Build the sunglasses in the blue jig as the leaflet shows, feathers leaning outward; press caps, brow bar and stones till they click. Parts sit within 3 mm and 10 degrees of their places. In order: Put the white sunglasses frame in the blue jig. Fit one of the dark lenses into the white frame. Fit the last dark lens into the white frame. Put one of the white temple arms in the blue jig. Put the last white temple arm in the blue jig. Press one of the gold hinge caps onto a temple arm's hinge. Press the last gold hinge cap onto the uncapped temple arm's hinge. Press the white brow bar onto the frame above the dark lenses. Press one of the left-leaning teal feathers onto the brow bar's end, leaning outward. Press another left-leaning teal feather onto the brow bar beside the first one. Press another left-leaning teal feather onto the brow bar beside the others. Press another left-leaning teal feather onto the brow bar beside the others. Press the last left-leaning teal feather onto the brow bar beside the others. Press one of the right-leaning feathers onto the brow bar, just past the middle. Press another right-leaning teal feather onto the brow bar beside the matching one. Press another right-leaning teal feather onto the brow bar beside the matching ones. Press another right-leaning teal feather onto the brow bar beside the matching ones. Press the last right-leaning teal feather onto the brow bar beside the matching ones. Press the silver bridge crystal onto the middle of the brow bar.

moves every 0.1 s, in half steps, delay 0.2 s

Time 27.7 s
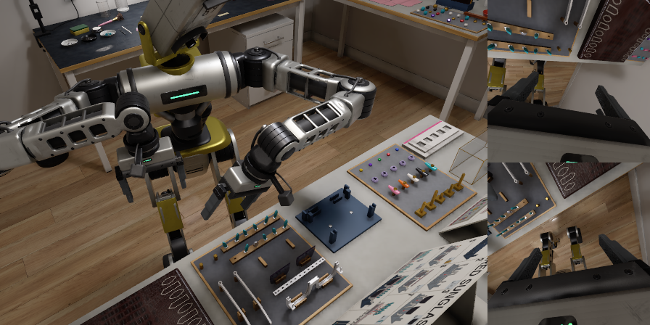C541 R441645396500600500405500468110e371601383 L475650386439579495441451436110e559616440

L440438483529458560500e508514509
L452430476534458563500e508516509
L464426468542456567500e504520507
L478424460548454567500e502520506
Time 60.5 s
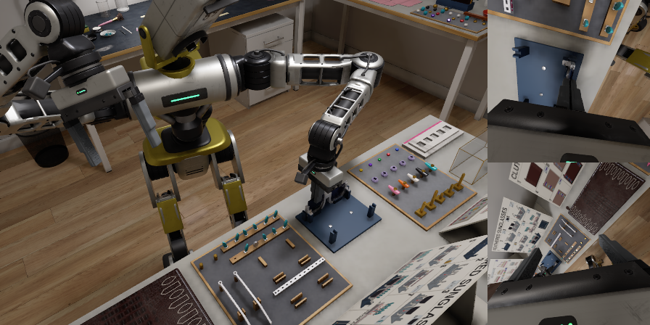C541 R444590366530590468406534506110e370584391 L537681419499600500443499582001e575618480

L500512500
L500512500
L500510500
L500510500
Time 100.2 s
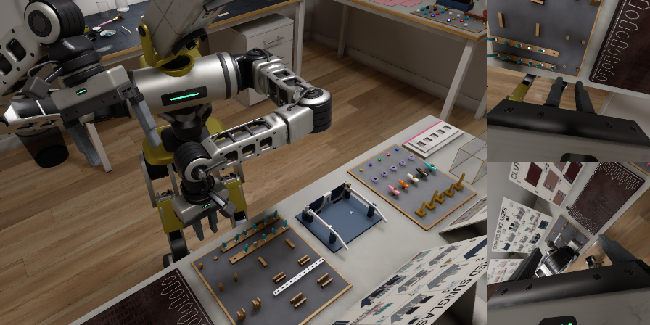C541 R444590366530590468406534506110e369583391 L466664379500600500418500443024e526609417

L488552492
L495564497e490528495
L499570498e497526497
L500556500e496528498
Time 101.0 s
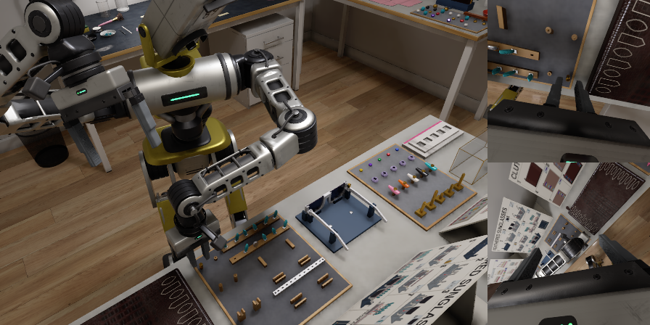C541 R444590366530590468406534506110e370584391 L461685377500600500418500443024e521619416

hold
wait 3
L502512499500500500497
L502526499
L500528500503500500496
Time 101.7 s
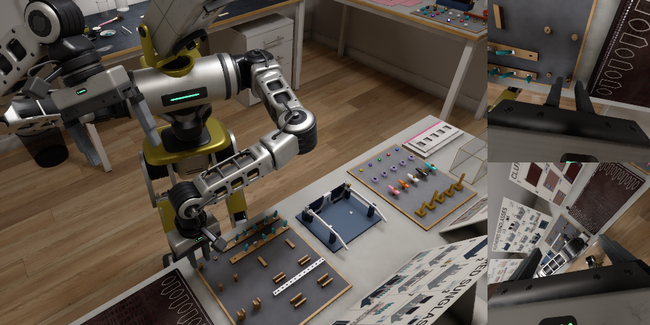C541 R444590366530590468406534506110e370583391 L461686377500600499418500443024e522620416

L500522500
L498512501
hold
L500500500
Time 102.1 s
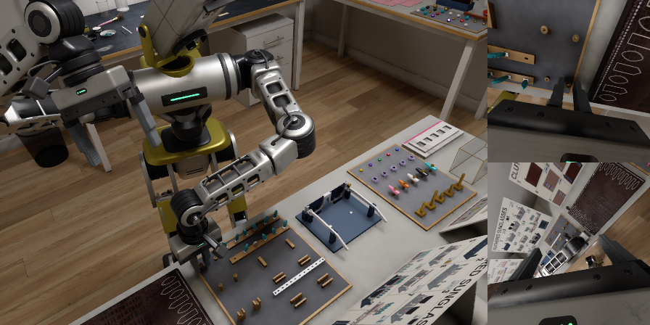C541 R444590366530590468406534506110e370584391 L462691377500600501418501443017e521623416

L500500500498500501482
hold
hold
hold
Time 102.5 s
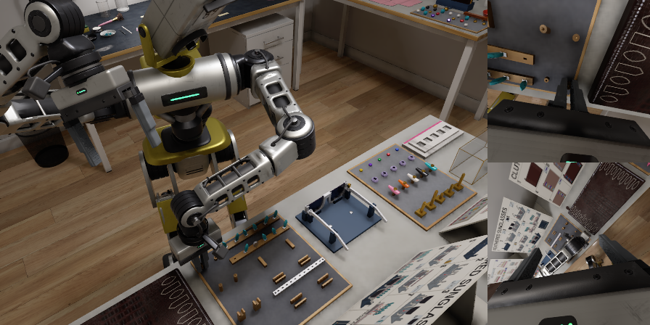C541 R444590366530590468406534506110e370584391 L462692377499600500418500443008e521623416

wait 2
L500480500
L501460502
L504448502
L507444502
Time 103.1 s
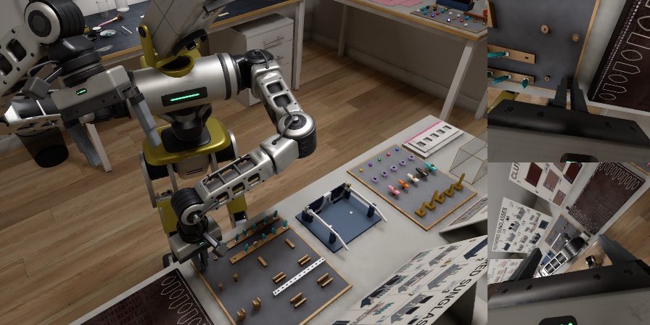C541 R444590366530590468406534506110e370583391 L462687377499600500418499443008e522621416

L510444505
L515448508e515464505
L521454508
L525460510
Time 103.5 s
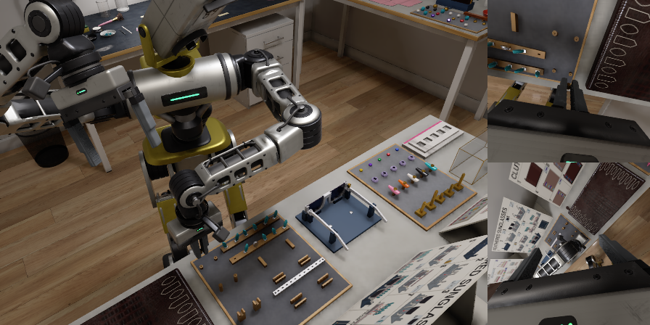C541 R444590366530590468406534506110e369583391 L464675378499600500418499443008e525614417

L527464513
L532468515
L537472518
L541478520502500499500
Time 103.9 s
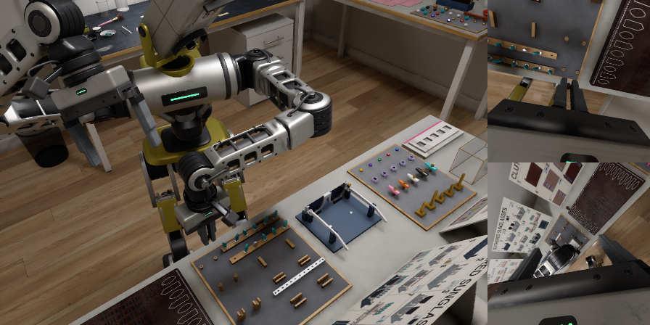C541 R444590366531590468406534506110e369583391 L470667381499600500418499443008e531609420

L545482521
L550486523
L556492528
L565496531
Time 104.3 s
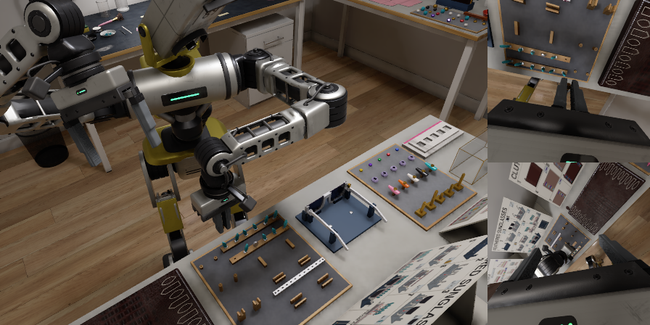C541 R444590366531590468406534506110e369583391 L480663386500600500418500443008e541608425

L581498538e566498554
L598500545e576496572
L609502551e579502587
L613502553e573508595
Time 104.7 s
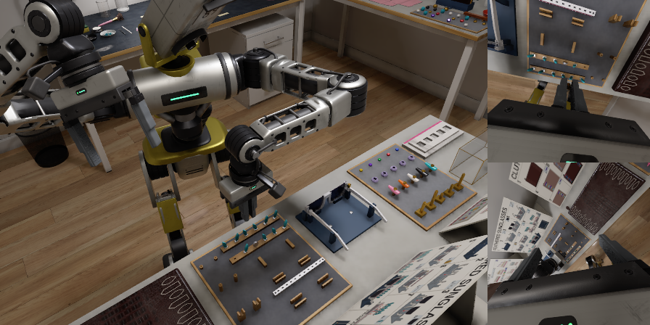C541 R444590366531590468406534506110e369583391 L498662394500600500418500443008e556607437

L609500551e562510598
L600500548e549508595
L585502540
L566506530
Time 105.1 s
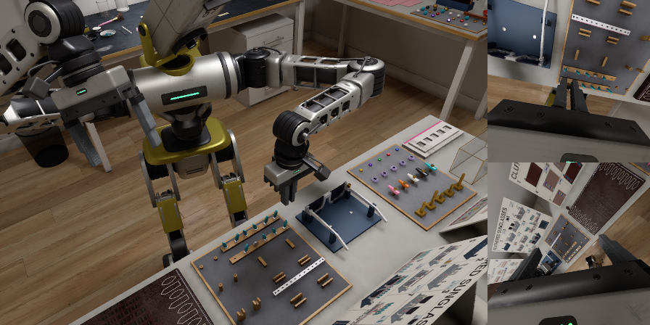C541 R444590366530590468406534506110e369583391 L521662405499600500418500443008e570609459

L545520521
L532532515
L518548508
L508558503
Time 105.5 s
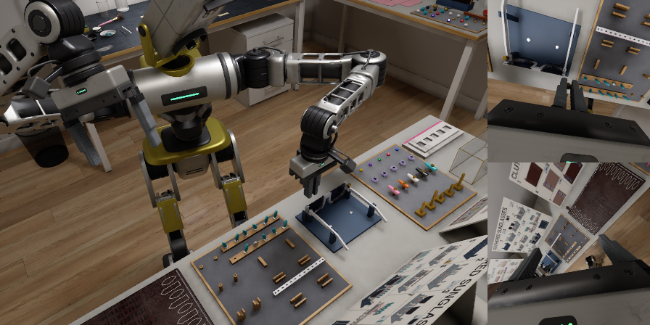C541 R444590366531590468406534506110e369583391 L533666410500600501418500443008e574612470

L503552500
L500538500
L500520500
hold
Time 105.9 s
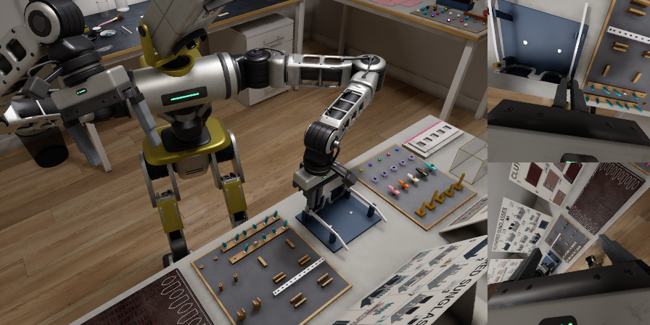C541 R444590366530590468406534506110e369583391 L534677411500600501418500443008e574616470

hold
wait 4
L499502498
L497506500
L497510500
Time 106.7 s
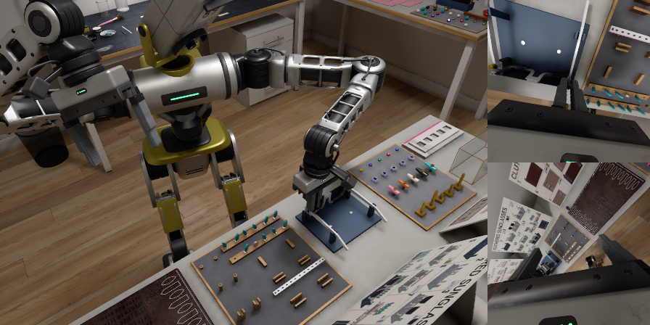C541 R444590366530590468406534506110e369583391 L534678411500600501418500443008e574616470

L497510500
L500510500
L500512500
L500512500
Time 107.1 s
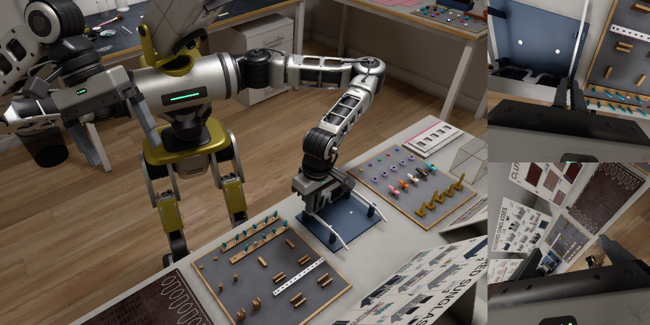C541 R444590366530590468406534506110e369583391 L533680411500600501418500443008e574617470

L500510500
L500510500
L500512500
hold
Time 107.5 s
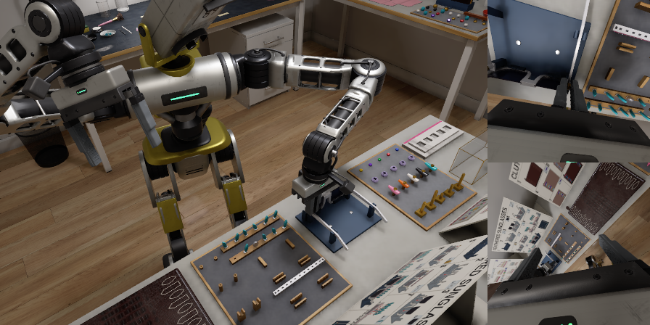C541 R444590366531590468406534506110e369583391 L533682411500600500418500443008e574618470

L500512500
hold
hold
L500506500500500500510e501496502
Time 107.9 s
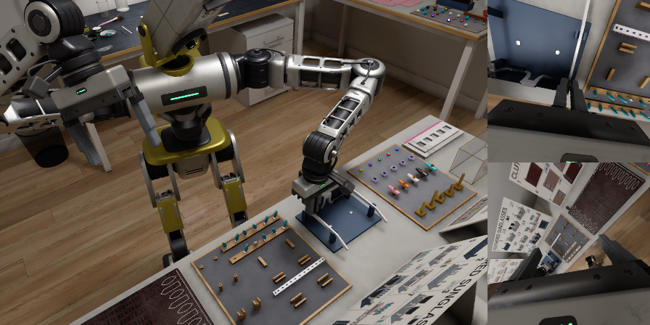C541 R444590367531590468406534506110e369583391 L533682411500600501418500443008e574618470

L500500500e501492502
L499496498498500501500
hold
hold
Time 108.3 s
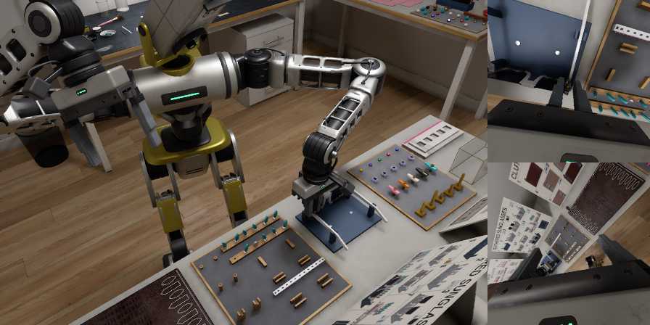C541 R444590366530590468406534506110e369583391 L533682411500600501418500443018e574617470

hold
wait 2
L500480500
L500458500
L498448494
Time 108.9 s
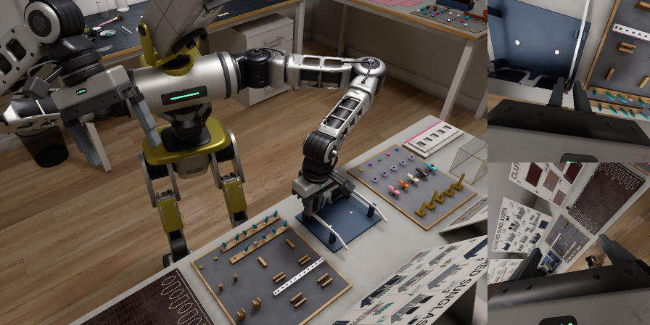C541 R444590366530590468406534506110e369583391 L533681411499600500418500443018e574617470

L498446489
L494450481
L493458477500502500500
L493472477500506500500
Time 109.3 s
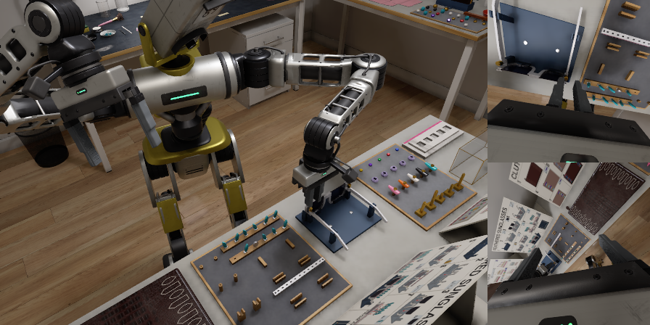C541 R444590366530590468406534506110e369583391 L533669408499600500418500443018e573613468

L494482481500512500500
L495490486500516500500
L498494489500518500500
L499496490500518500500
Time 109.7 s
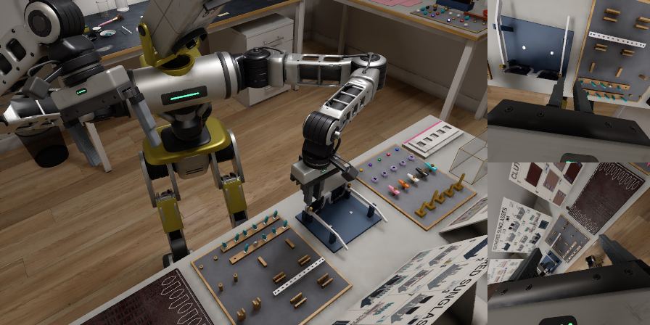C541 R444590366530590468406534506110e369583391 L531664404499600500414500450018e572611464

L498496491500520500500
L496498493500520500500
L496498490500520500500e495492488
L498496489500520500500
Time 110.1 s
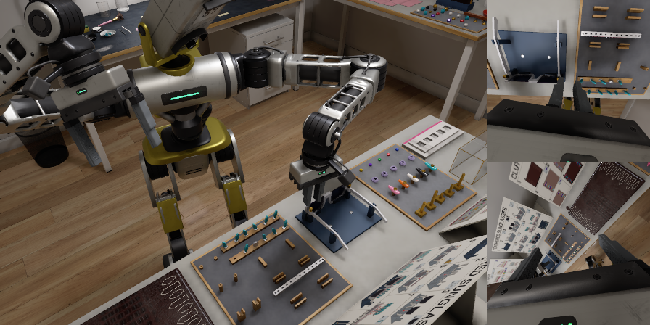C541 R444590366530590468406534506110e369583391 L531663402499600500407500463018e571611462

L497496487499522498500
L497498487499522498500
L497498484500522500500
L495498483500522500500
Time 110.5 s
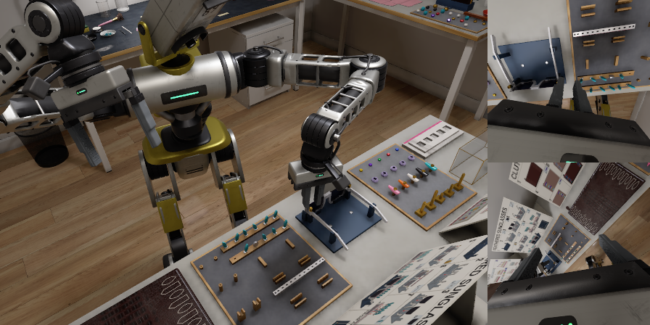C541 R444590366530590468406534506110e369583390 L530663399500600500402500479018e570610459

L493498483500524500500
L493498477500528500500
L492498473500534500500
L491500465500540500500
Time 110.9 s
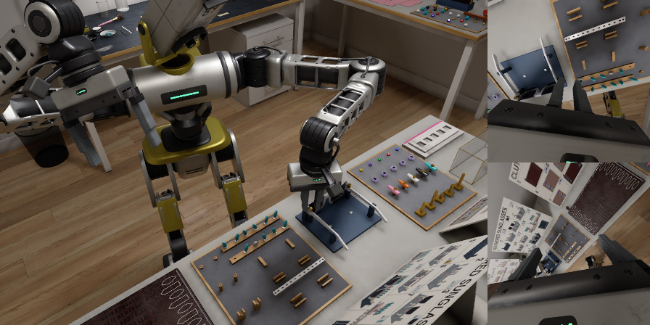C541 R444590366530590468406534506110e369583390 L529662395500600500400500498018e568610455

L487500458498546501500
L487500455498548501500
L487500455499548498500e474492461
L487500458499546498500
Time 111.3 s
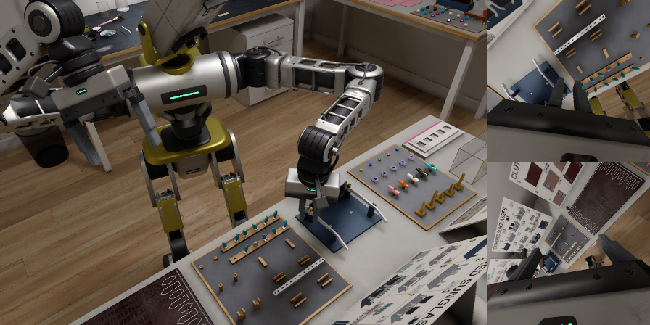C541 R444590366530590468406534506110e369583390 L526662386499600500405499531018e564611448

L490498461499542498500
L492500470500534500500
L493502477498528501500
L495504483498524501500
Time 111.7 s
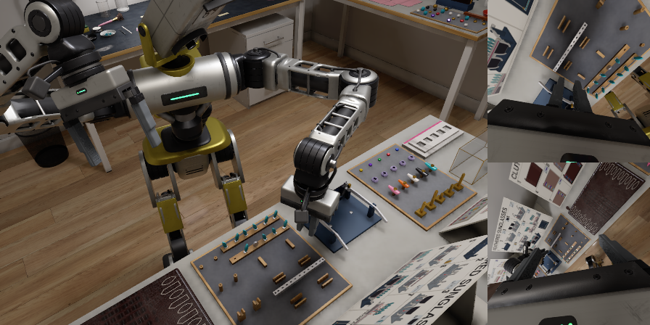C541 R444590366530590468406534506110e369583391 L524662378500600501419500559018e559610441

L495504486500522500500
L497504487499520498500
L497504487499520498500
L496504490500520500500
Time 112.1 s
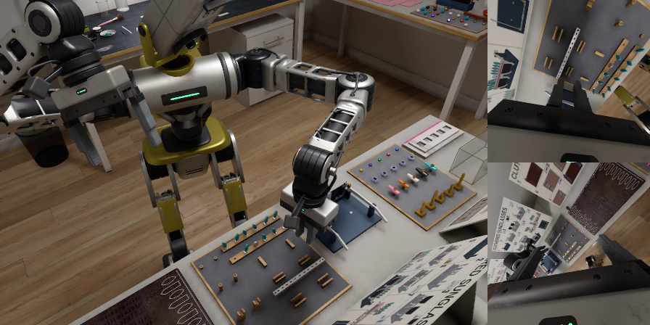C541 R444590366530590468406534506110e369583391 L523663375500600500431500572018e557611438

L496504490500520500500
L497510487500516500500
L495518483500512500500
L494534481500508500500
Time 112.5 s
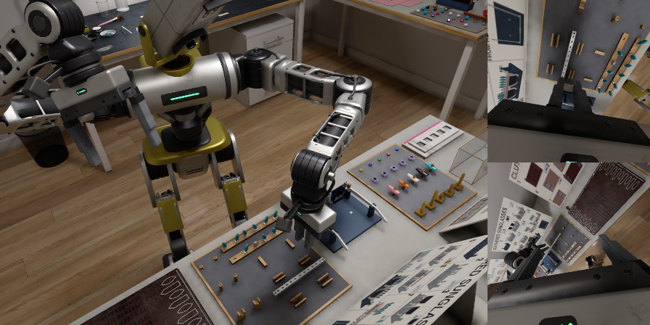C541 R444590366530590468406534506110e369583391 L522664372500600500442500581018e555612436

L495548483
L498560491e495522494
L499566498e497522497
L500556500
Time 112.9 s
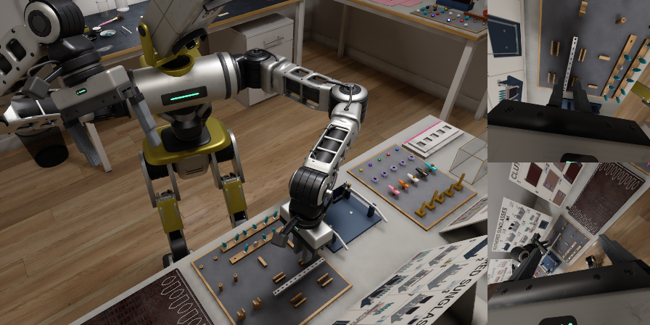C541 R444590366530590468406534506110e369583391 L521674369500600500445500583018e553616434

L500540500
L500520500
hold
hold
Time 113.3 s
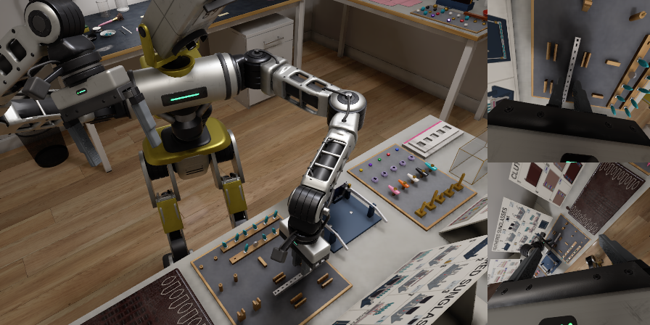C541 R444590366530590468406534506110e369583391 L521683369500600500445500583018e552620433

hold
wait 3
L500512500500498500500
L498526501500496500500
L500536503500496500500
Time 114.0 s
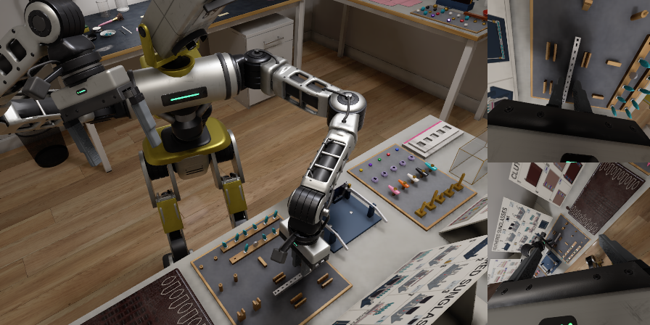C541 R444590366530590468406534506110e369583391 L521684369500600500444500583018e553620433

L501536502
L500530500
L497524500
L500512500
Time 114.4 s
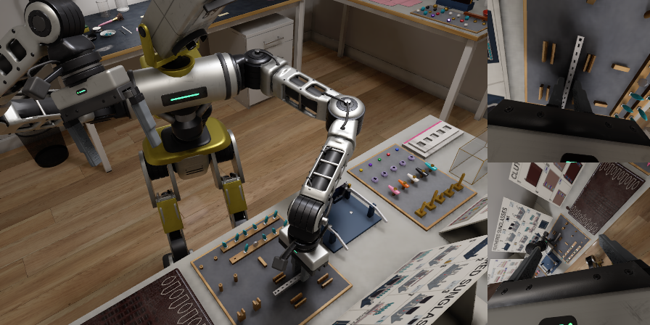C541 R444590366530590468406534506110e369583391 L521692369500600500443500582018e552624433

hold
L500500500
L500500500500500500482
hold
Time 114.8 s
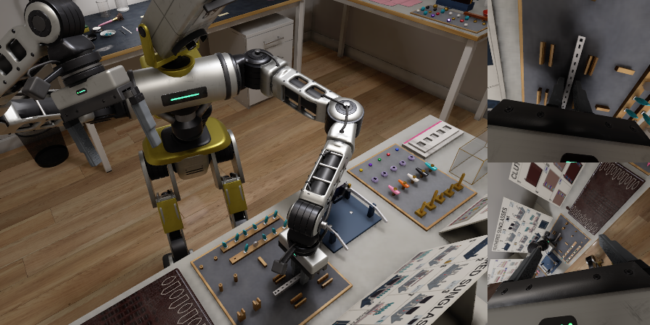C541 R444590366530590468406534506110e369583391 L521693369500600500443500582018e552625433

hold
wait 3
L500478500
L500456500
L500438500
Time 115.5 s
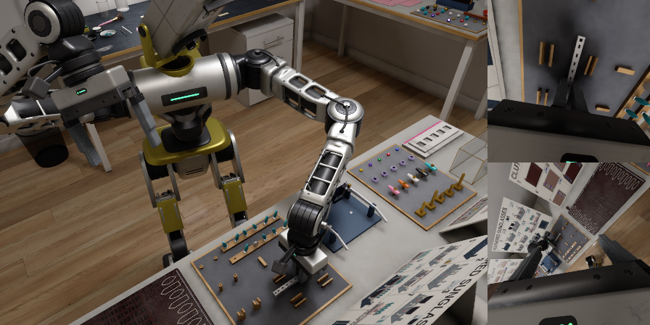C541 R444590366530590468406534506110e369583391 L521693369500600500443500582009e552624433

L500432503e507464505
L502432506e509462508
L505440512
L507450517
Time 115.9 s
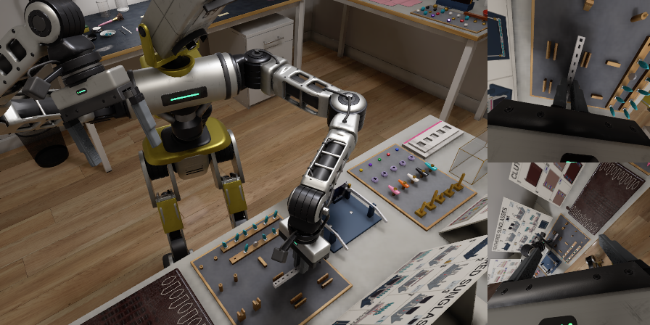C541 R444590366530590468406534506110e369583391 L521679370500600500443500582009e554617434

L510456523
L512462529
L516468534
L519474539
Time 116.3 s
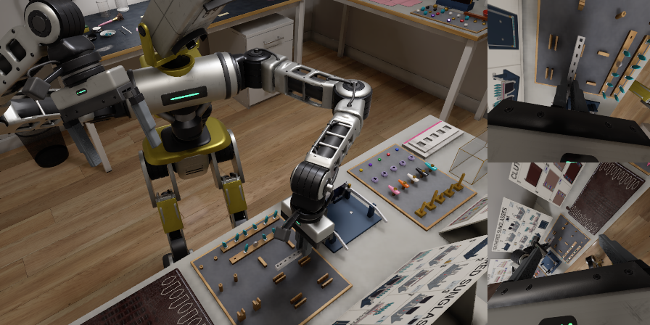C541 R444590366530590468406534506110e369583391 L523668374500600500443500582009e558613439

L520480544
L524486551
L526490560
L532496576e539496572
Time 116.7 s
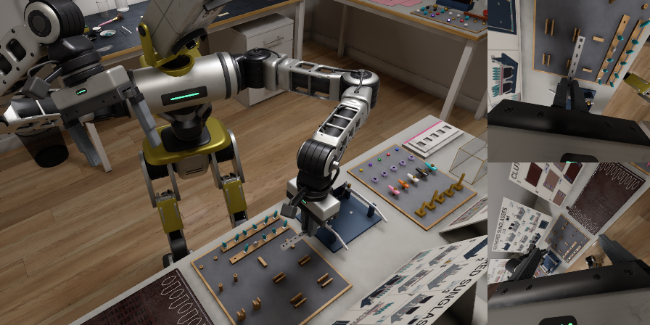C541 R444590366531590468406534506110e369583391 L527663383500600500443500582009e564611447

L541500592e542498591
L547500605e540502606
L548500607501502502500
L542502596
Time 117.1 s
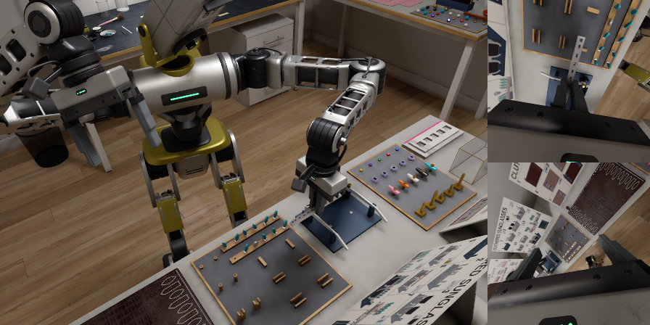C541 R444590366531590468406534506110e369583391 L535662401500600499443501582009e573611467

L535504579
L526514557
L519528539
L511546522
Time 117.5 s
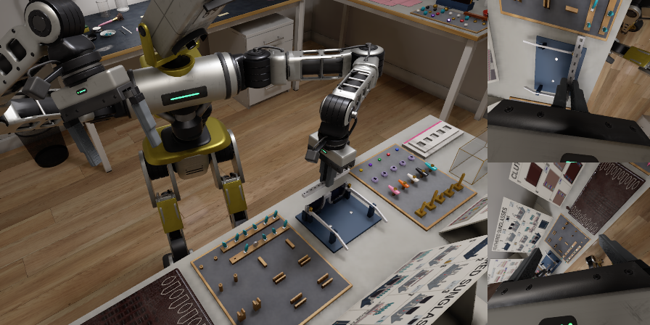C541 R444590366531590468406534506110e369583391 L544663420500600500443500582009e576614487

L505558512
L501552504
L500538500
L500520500
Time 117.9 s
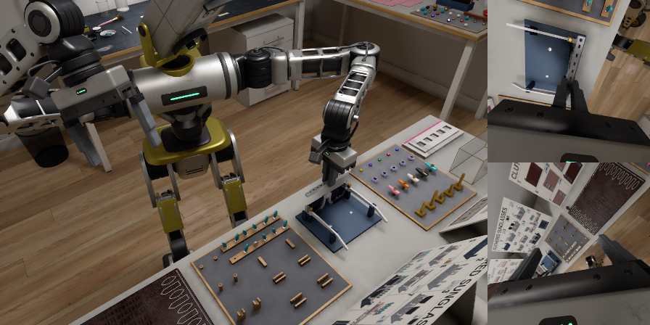C541 R444590366530590468406534506110e369583391 L546673425499600500444499583009e576616491

L500506500
hold
hold
hold
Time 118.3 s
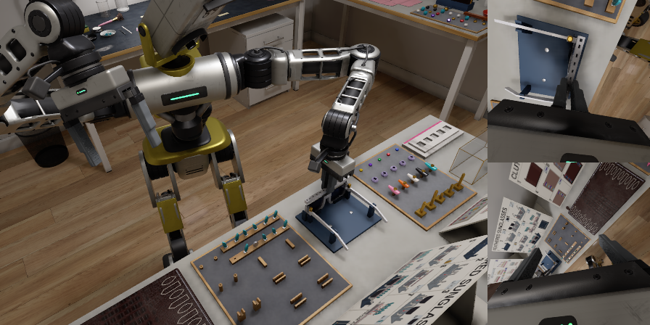C541 R444590366530590468406534506110e369583391 L546677425500600500443500582009e576617490

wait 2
L500502500
L500506500502502499500
L500510500
L500510500
L500510500
L501510502
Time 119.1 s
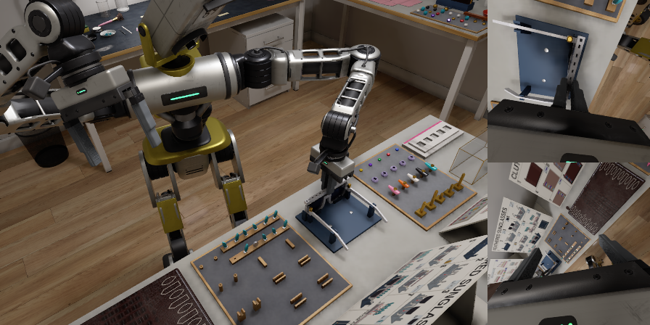C541 R444590366530590468406534506110e369583391 L546678425500600501444499583009e576617490

L501510502
L500508500499500498500
L500510500
L500514500
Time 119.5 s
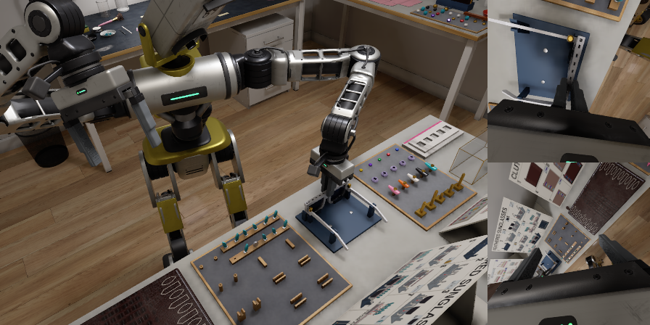C541 R444590366530590468406534506110e369583391 L546680425500600500444500583009e576618490

L500518500
L500522500
L500524500
hold
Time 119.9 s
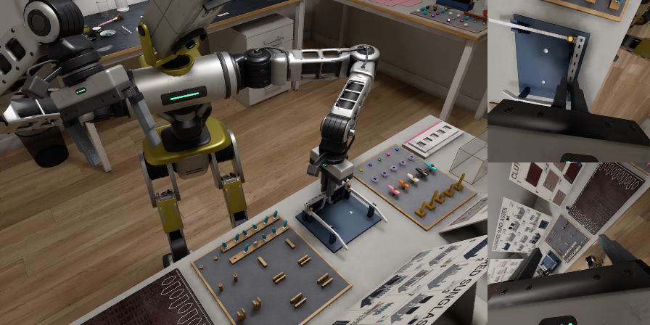C541 R444590367531590468406534506110e369583391 L546680425501600500444501583009e576618490

hold
L501512502501500502510
L501502502501500502509
L500500500
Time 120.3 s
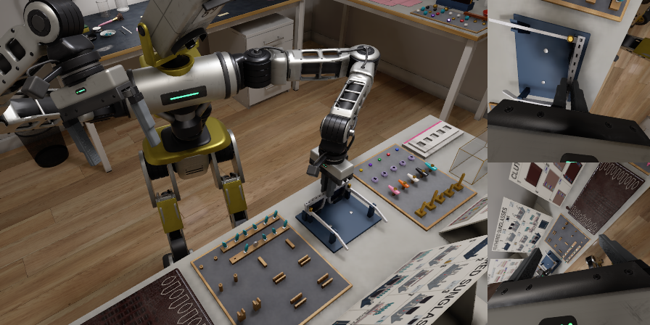C541 R444590366531590468406534506110e369583391 L546680425500600500444500583015e576618490

hold
hold
hold
hold
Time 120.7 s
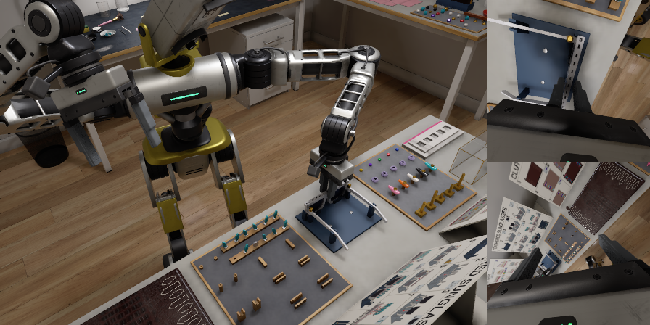C541 R444590366530590468406534506110e369583391 L546681425500600500444500583018e576618490

hold
L500480500
L500462500
L494452500
L489450496
L482452495
